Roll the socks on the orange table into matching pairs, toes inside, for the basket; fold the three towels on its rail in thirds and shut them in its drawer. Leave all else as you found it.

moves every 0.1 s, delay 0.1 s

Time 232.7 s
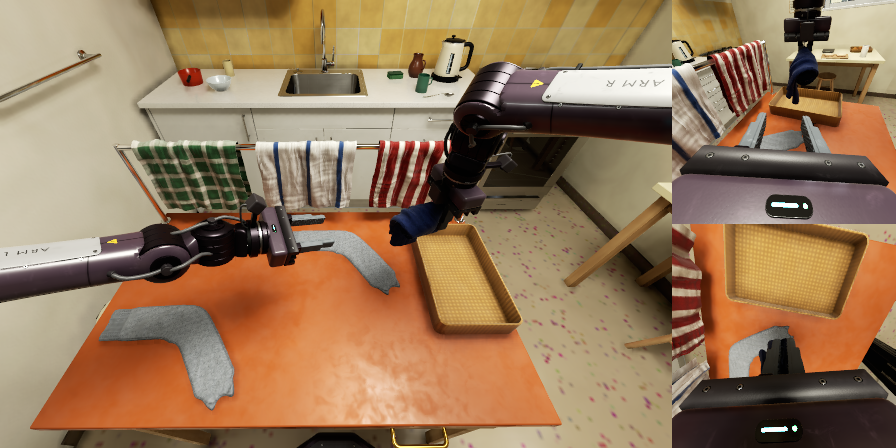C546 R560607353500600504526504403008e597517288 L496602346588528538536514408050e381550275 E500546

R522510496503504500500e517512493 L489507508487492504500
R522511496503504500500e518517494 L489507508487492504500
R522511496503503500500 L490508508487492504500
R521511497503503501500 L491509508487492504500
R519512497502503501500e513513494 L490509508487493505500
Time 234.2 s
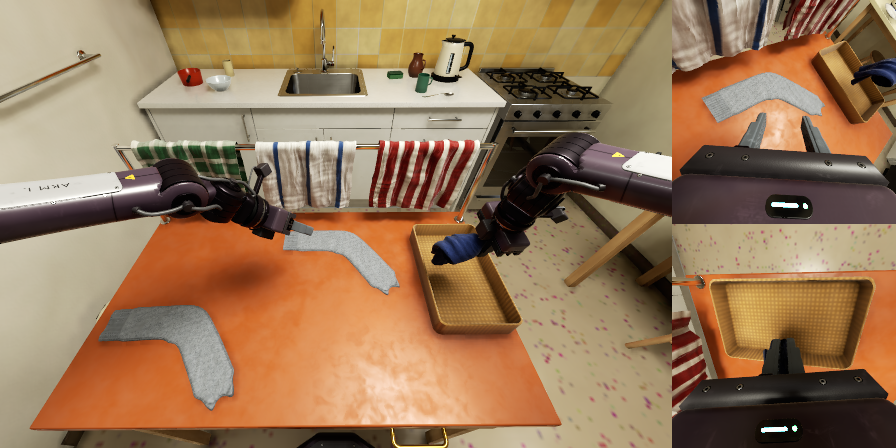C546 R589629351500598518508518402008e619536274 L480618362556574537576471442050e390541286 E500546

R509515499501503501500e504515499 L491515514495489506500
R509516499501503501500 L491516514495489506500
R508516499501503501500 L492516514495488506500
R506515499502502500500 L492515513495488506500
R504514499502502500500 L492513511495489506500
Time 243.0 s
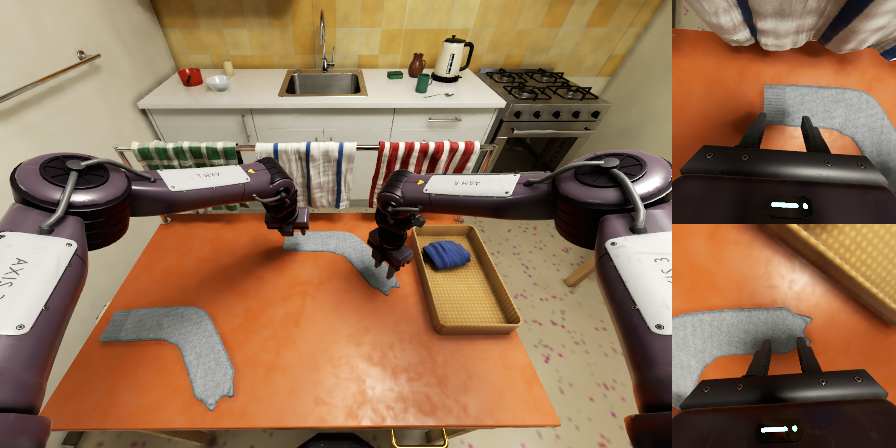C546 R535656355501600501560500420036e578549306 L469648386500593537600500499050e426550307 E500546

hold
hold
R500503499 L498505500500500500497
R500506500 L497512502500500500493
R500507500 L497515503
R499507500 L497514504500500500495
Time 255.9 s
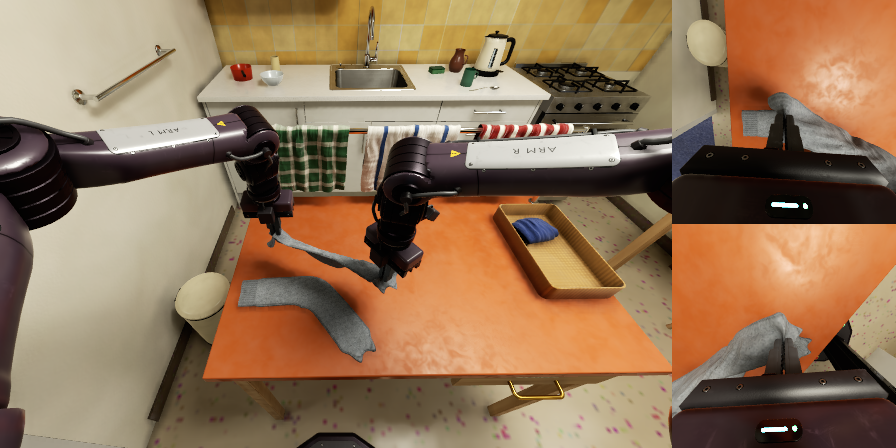C546 R528627332500600500559499420003e589531299 L462627366500600508600500503003e418537303 E500546

hold
hold
hold
hold
hold
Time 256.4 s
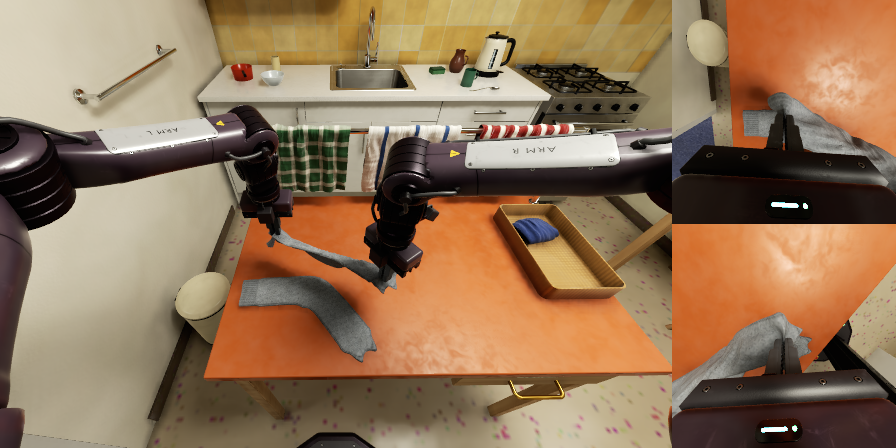C546 R528626332500600500560499420003e589531299 L462626366500600508600500503003e418537303 E500546

R498508505500499500500 L502508502499500500500
R495517511500498500500 L504516505497499500500
R494521511500498500500 L505520505496499500500
R494520508501497500500 L504520503497499500500
R495518504 L502519500497499500500
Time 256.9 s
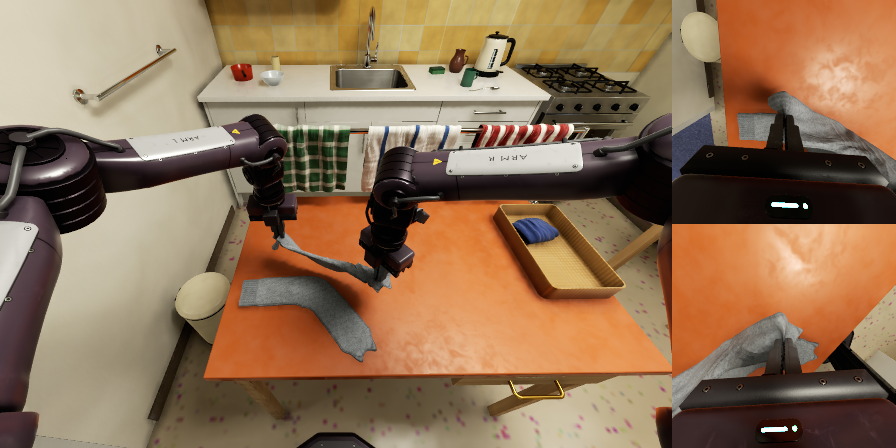C546 R526634336501600499562499421003e586534302 L464634368500600504600500504003e424541306 E500546

R495517500500498501500 L500517497497499500500
R495517496 L498516494
R494517493 L496517492
R494516490 L495516489
R494515487 L494515486
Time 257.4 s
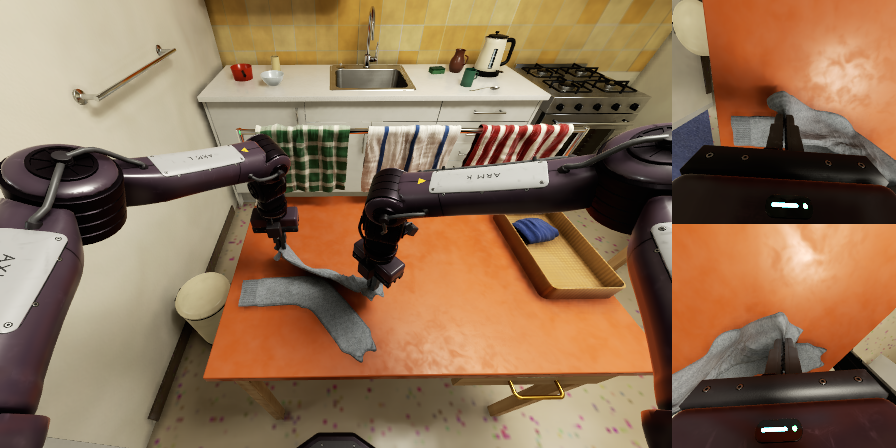C546 R523644336500600499564500423003e582540304 L463644367500600500600500505003e426547307 E500546

R494513486 L493514485
R494512485 L493512486
R494511486 L493511485
R494511485 L493511484
R493510485 L493510485
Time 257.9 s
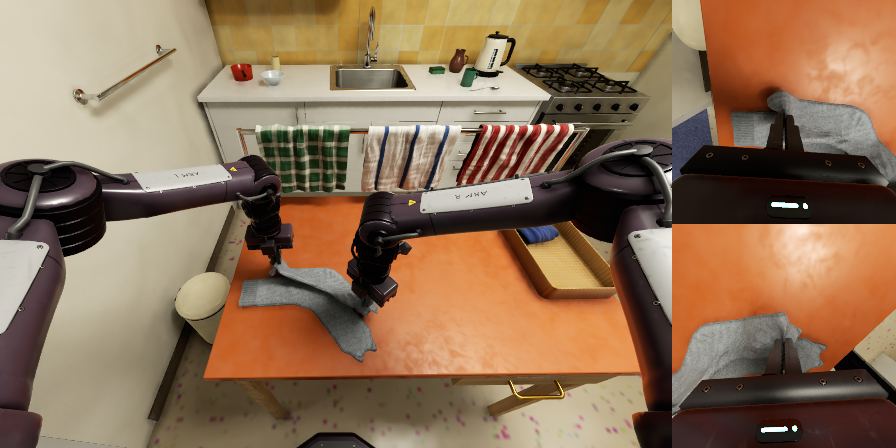C546 R520651329500600500564500423003e581544306 L459651359500600500600500505003e419550305 E500546

R493509486 L494508486
R494508486 L494507486
R495507487 L494507487
R495507488 L494507487
R495506488 L494506488
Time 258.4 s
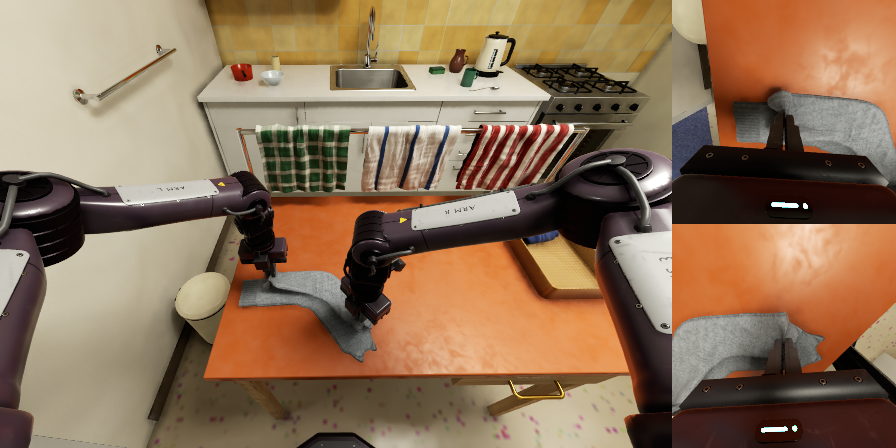C546 R516656322500600500564500423003e578548307 L456656352500600500600500505003e413552303 E500546

R494506487 L495506487
R494508486 L494508486
R493511485 L493511485
R493512486 L493511486
R496507491 L496507491
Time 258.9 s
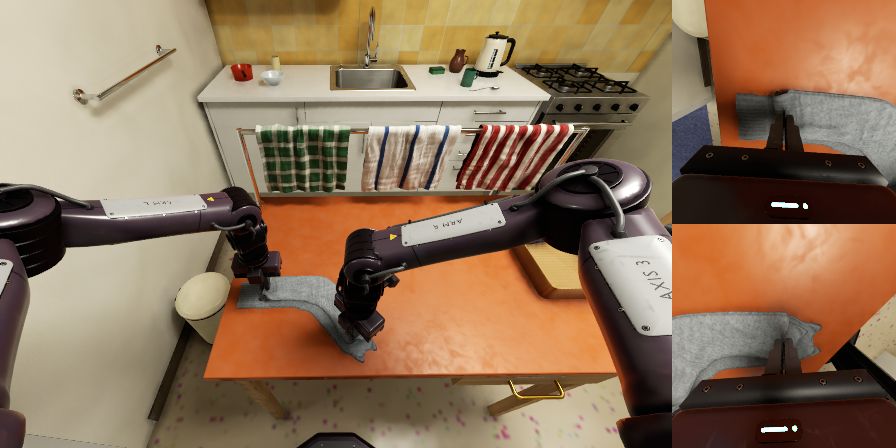C546 R513661315500600500564500423003e575552308 L452661346500600500600500505003e407554300 E500546

hold
L501499499499500500500
L501499499
hold
hold
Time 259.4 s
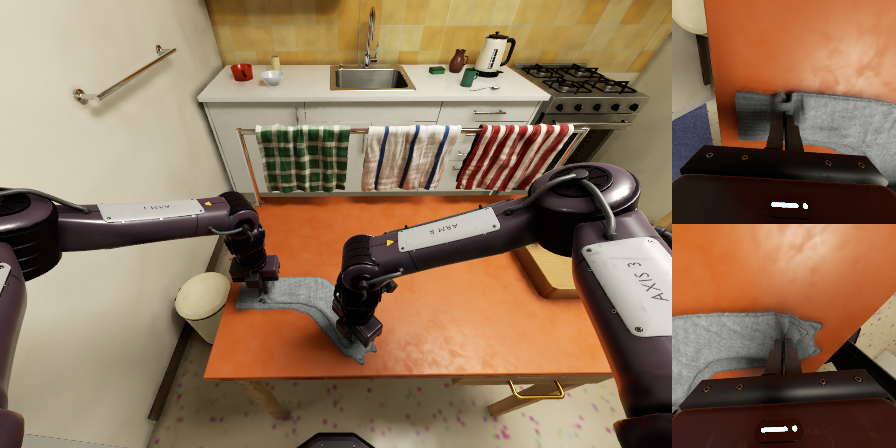C546 R512663313500600500564500423003e574553308 L451663344500600500600500505003e406555299 E500546

hold
hold
R501500500 L501499499
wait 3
R501501498 L499500498
R502502497 L497501498
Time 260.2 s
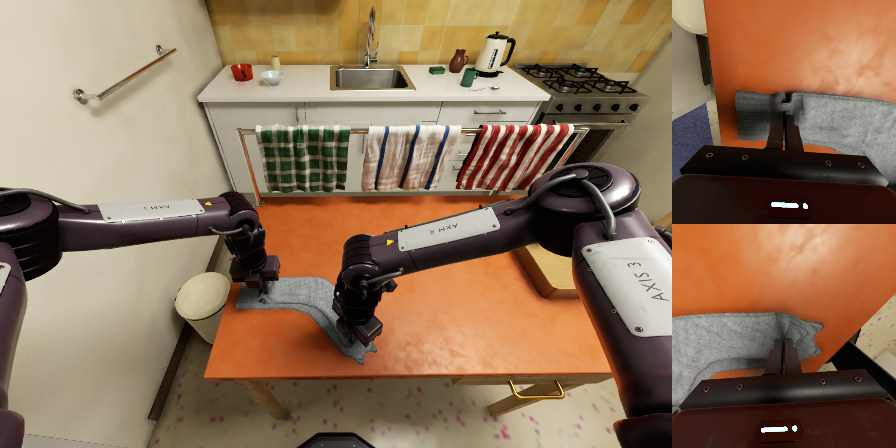C546 R512663314500600500564500423003e574553308 L451663344500600500600500505003e406555299 E500546

R502502496 L496501498
R502501496501500500510 L496500498501500500510
R502500496501500500505 L495500498501500500506
R502500496500500500510 L495500498500500500514e501497501
R503500496 L495499499
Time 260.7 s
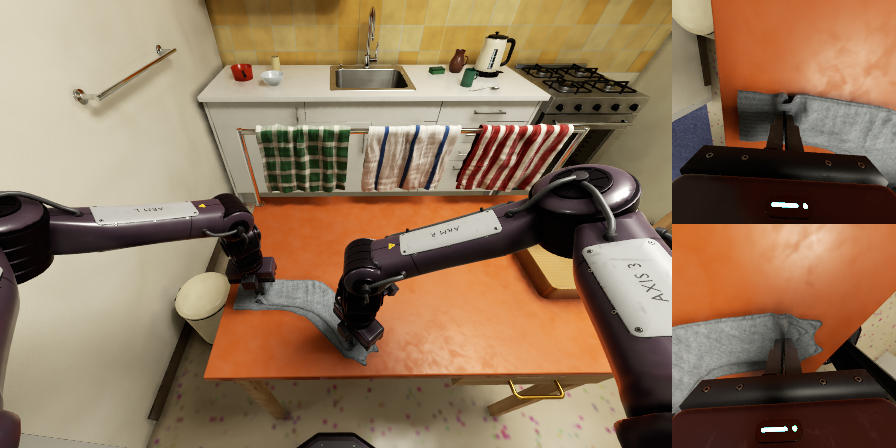C546 R513664312500600500564501423003e575554308 L449663344500600500600500505003e404555298 E500546

R504500495500499500517 L495499499500500500523
R505500495 L494499499
R504500495500500500517 L494499498500500501526
R504499496 L494499499
R504499496500500500506 L494499499500500500512
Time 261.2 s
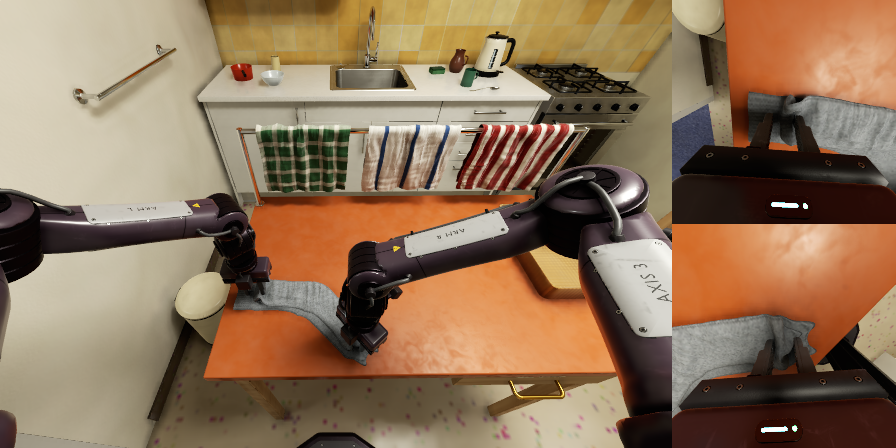C546 R514663310500600500564500423027e577554307 L446663344500600500600500505034e403553297 E500546

R503500497 L495499499
R503500497500500500507 L497499499500500500509
R502499497 L498499499
R502499498 L499498499
R501498498 L500497499
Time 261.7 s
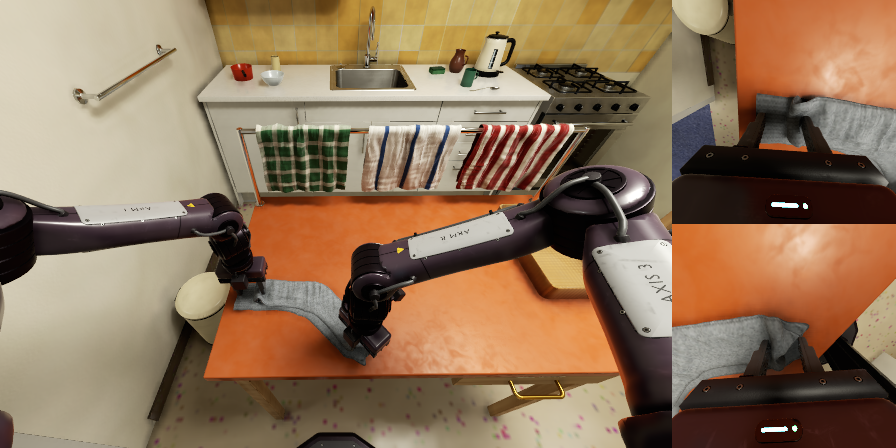C546 R516663309500600500564500423040e578553307 L443663344500600500600500505052e402553297 E500546

R501496499 L500497499
R501493499 L500496498
R501491499500501500506 L501496498
R502489499500503500500
R504487499500505500511
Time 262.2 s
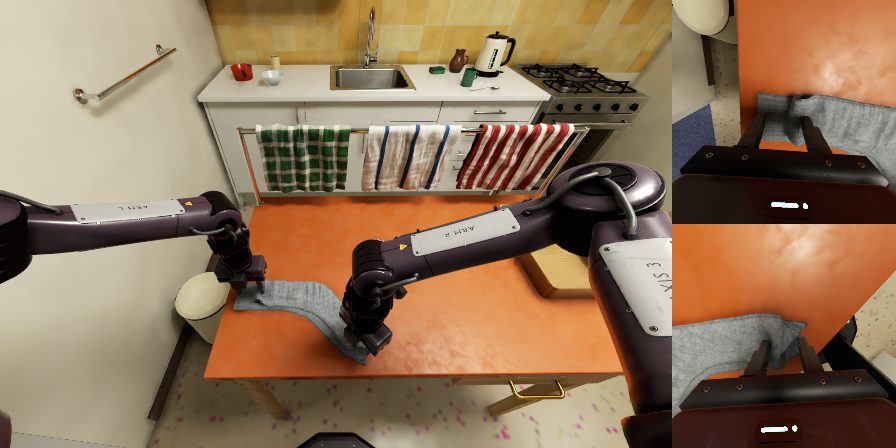C546 R516660309500600500563500422040e579552307 L443661343500600500600500505052e401552296 E500546

R508484500500506500500
R511482501500507500505
R514480501500507500500e514486494
R517478501500507500504
R520476502500507499500
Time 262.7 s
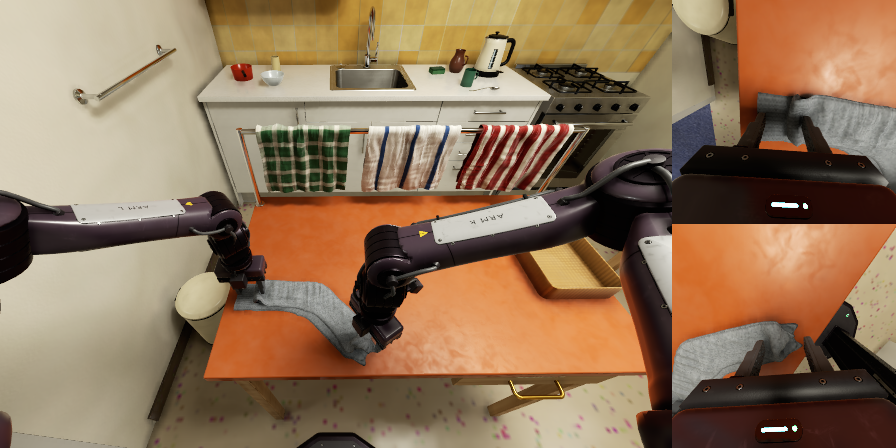C546 R521651309500600500553500415060e585547304 L443662343500600500600500505052e401553296 E500546

R519476502500506500500
R512485500500503500500
R504495499
hold
hold
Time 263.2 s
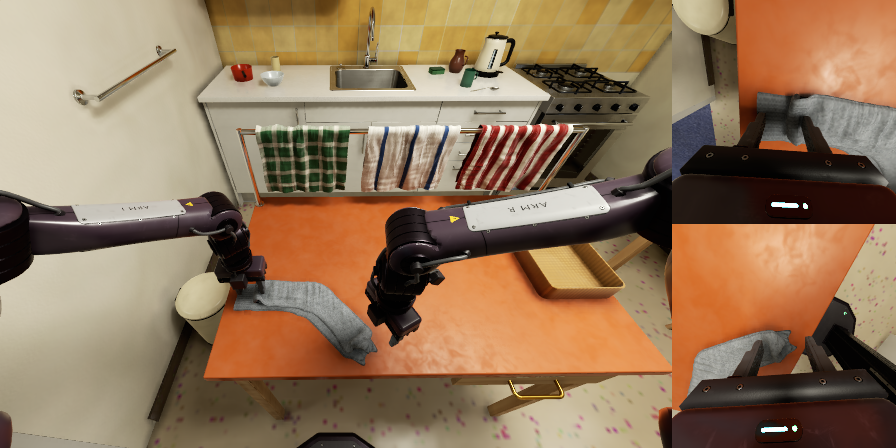C546 R527643310500600500547500412060e593541300 L443662344500600500600500505052e401553296 E500546

hold
L500499499
L501499499500500500503
L502500498
L503501497500500500504
L503502497
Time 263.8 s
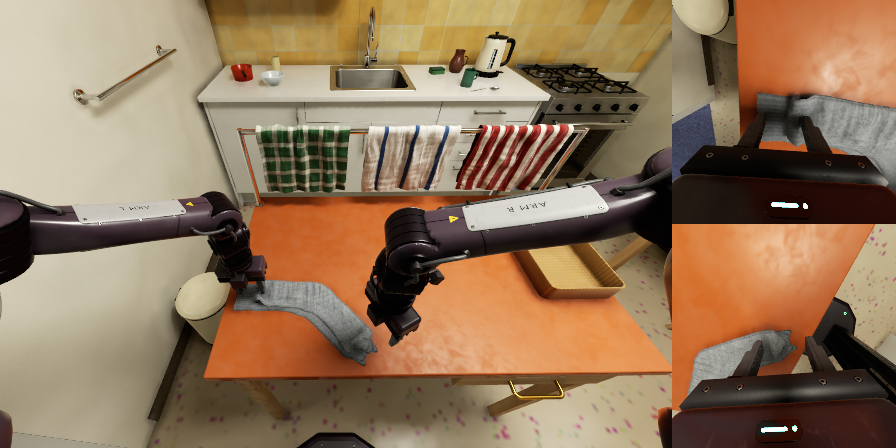C546 R527643310500600500547500412060e593541300 L443662343500600500600500505052e401553296 E500546

hold
hold
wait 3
L500500498
L500501498
L500502499
